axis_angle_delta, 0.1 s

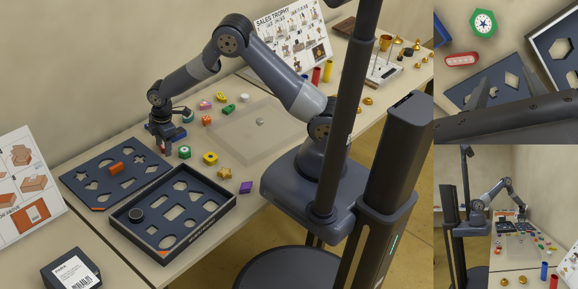R 532 237 88, 0 0 -100, -98 21 0, 58. Base. Camera -523 1036 1232, 54 -54 -65, -69 -72 2

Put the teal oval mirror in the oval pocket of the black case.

position: 3.3 -5.3 0.0; rotation: -0.01 0.01 1.00 7.5
base: 0.0 0.0 0.0
